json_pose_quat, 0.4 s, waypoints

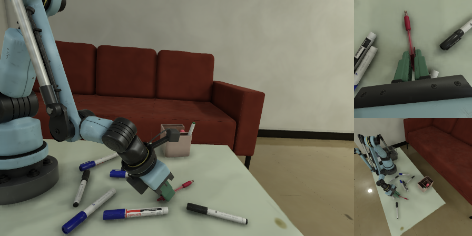R 365 -52 19, 44 36 -82, 63 -78 0, 12. Camera 336 -458 320, 10 96 -26, 99 -8 7
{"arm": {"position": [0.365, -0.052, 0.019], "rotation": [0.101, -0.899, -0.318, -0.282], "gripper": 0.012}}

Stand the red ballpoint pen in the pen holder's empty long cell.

{"arm": {"position": [0.365, -0.053, 0.029], "gripper": 0.000}}
